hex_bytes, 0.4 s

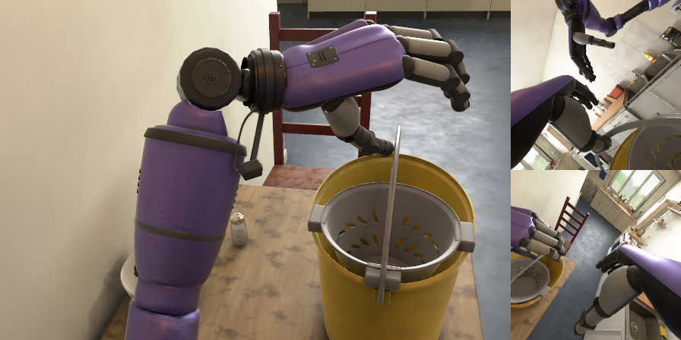R 416 253 563, 0 100 0, 25 0 97, 168, tips 26 -18 216, 37 182 218, 7 183 219, -22 184 213, -49 181 180. L 224 387 692, 65 69 31, -75 66 8, 106, tips 26 -16 218, 37 -148 219, 7 -148 219, -22 -149 213, -47 -146 194. Camera 1566, -4 55 83, 100 8 0

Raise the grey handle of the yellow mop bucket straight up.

8008008008008008000008008008008008008008008008008008008008008008007CC8637808008008005F7800800800800800800800800800800800800800800800
